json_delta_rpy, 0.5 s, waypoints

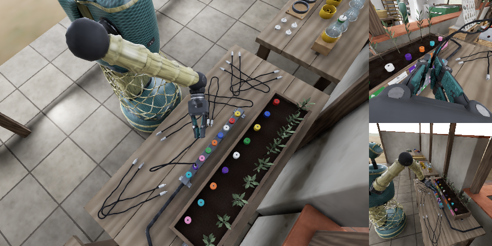R 736 -306 182, 56 -73 -39, -83 -50 -26, 11. Camera 931 -605 1100, -28 30 -91, 81 59 -5

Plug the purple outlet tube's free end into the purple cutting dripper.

{"arm": {"position": {"x": 80.0, "y": -3.7, "z": 13.2}, "rotation": {"roll": -24.7, "pitch": -2.5, "yaw": 24.2}, "grip": 0.00}}
